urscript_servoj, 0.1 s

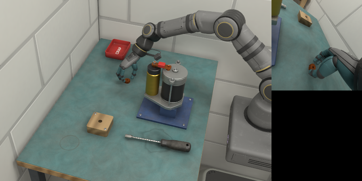R joints 19 47 4 74 40 46 -83, 609 -64 24, 0 0 -100, 76 65 0, 27, tips 13 20 104, 18 59 106, 3 60 106. Torso joints 465. Base. Camera 320 977 901, 18 -73 -66, -96 -27 4
servoj([0.3369, 0.8176, 0.0715, 1.2840, 0.6988, 0.8004, -1.4438])
rq_move(170)
set_thumb([0.013, 0.020, 0.104])
set_index([0.018, 0.059, 0.106])
set_middle([0.003, 0.060, 0.106])
set_torso([0.465])
set_base([0.000, 0.000, 0.0000])

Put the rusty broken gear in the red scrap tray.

servoj([0.3439, 0.8496, 0.0775, 1.2697, 0.7035, 0.7869, -1.4609])
rq_move(171)
set_thumb([0.012, 0.020, 0.105])
set_base([0.000, 0.000, -0.0002])
